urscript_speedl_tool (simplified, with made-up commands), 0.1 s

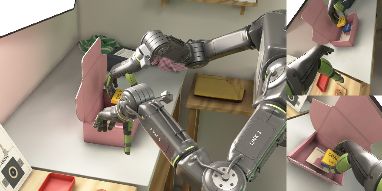R -53 738 1329, -3 100 1, -99 -3 15, 50, tips 15 11 124, 21 75 126, 4 75 125, -13 75 122, -27 71 109. L -50 734 1071, -8 100 3, 50 7 -86, 96, tips 15 12 123, 21 -106 124, 4 -106 125, -13 -107 122, -28 -104 102. Base. Camera 856, 1 48 87, 100 -3 0

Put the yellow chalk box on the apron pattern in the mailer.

right: speedl(in_tool([0.153, 0.038, 0.002, -0.05, -0.04, 0.04]), a=5)
right: rq_move(162)
right: set_thumb([0.000, 0.000, 0.000])
right: set_index([0.000, 0.000, 0.000])
right: set_middle([0.000, 0.000, 0.000])
right: set_ring([0.000, 0.000, 0.000])
right: set_little([0.000, 0.000, 0.000])
left: speedl(in_tool([0.000, 0.000, 0.000, 0.00, 0.00, 0.00]), a=5)
left: rq_move(0)
left: set_thumb([0.000, 0.000, 0.000])
left: set_index([0.000, 0.000, 0.000])
left: set_middle([0.000, 0.000, 0.000])
left: set_ring([0.000, 0.000, 0.000])
left: set_little([0.000, 0.000, 0.000])
set_base([0.000, 0.000, 0.00])
